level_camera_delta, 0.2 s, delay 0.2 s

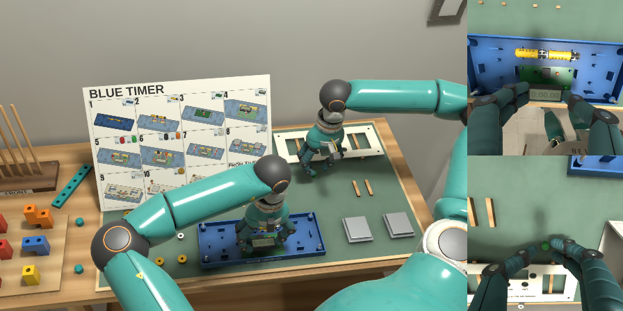R 216 933 800, -4 100 0, -97 -4 -22, 20, tips 0 -21 145, 12 16 146, -12 16 146. L 72 930 581, -2 100 1, 99 1 13, 50, tips 0 34 145, 12 -33 147, -12 -33 147. Base. Camera 985, 1 74 67, 100 -1 0

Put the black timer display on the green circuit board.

R500500500500500500501t500501500i500502500m500503501 L500500500500500499485t500491498i500506499m500507499 B500500500
